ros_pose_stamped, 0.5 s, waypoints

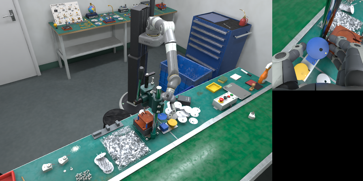R 544 -680 905, 12 -73 -67, -99 -17 1, 68, tips 0 -46 176, 30 41 178, 0 45 178, -30 41 178. Base. Camera 923 -1666 1937, -41 67 -62, 84 55 3
pose: {position: {x: 0.5440, y: -0.6799, z: 0.9051}, orientation: {x: 0.701, y: -0.586, z: 0.306, w: 0.267}}
gripper: {position: 0.0681}
thumb: {thumb_x: 0.0000, thumb_y: -0.0462, thumb_z: 0.1756}
index: {index_x: 0.0303, index_y: 0.0407, index_z: 0.1776}
middle: {middle_x: 0.0000, middle_y: 0.0452, middle_z: 0.1781}
ring: {ring_x: -0.0303, ring_y: 0.0410, ring_z: 0.1779}
base: {forward: 0.0000, left: 0.0000, turn_left: 0.000}

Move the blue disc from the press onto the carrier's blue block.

pose: {position: {x: 0.5634, y: -0.6928, z: 0.9050}, orientation: {x: 0.697, y: -0.591, z: 0.305, w: 0.268}}
gripper: {position: 0.0534}
thumb: {thumb_x: 0.0000, thumb_y: -0.0432, thumb_z: 0.1750}
index: {index_x: 0.0303, index_y: 0.0408, index_z: 0.1777}
middle: {middle_x: 0.0000, middle_y: 0.0408, middle_z: 0.1775}
ring: {ring_x: -0.0303, ring_y: 0.0409, ring_z: 0.1779}
